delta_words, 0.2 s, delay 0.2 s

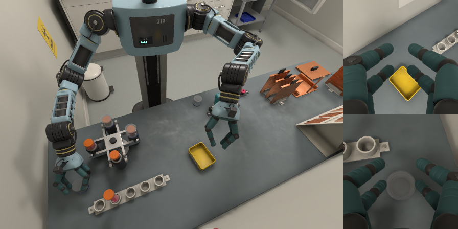R -336 681 126, 17 70 -69, -97 0 -23, 41, tips 19 -29 130, 19 28 130, -19 30 130, -19 -30 130. L 174 495 234, -15 69 -70, -98 0 22, 19, tips 19 18 131, 19 -18 131, -19 -18 131, -19 18 131. Base. Camera 1541, 3 82 57, 100 -4 0

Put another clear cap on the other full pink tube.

R left 1 down 2 tipaway 0 open 16t500492502i500509501m500508501r500492501 L right 0t500500500i500500500m500500500r500500500 B500500500
